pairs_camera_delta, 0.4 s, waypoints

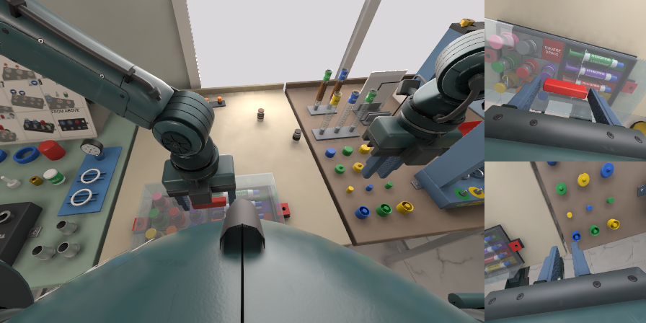R 264 19 388, 0 62 79, 100 -1 1, 22. L -69 83 404, 0 62 79, 99 -9 7, 81. Base. Head 0 52. Camera 1313, 0 -62 -79

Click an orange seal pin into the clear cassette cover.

R: position x=+0 y=+0 z=+0 | L: position x=-29 y=-38 z=-21 rotation rx=-0.1 ry=-0.1 rz=-0.2 grip=-41 | base forward=+0 left=+0 turn_left=+0.0 | head pan=+0.0 tilt=-0.1
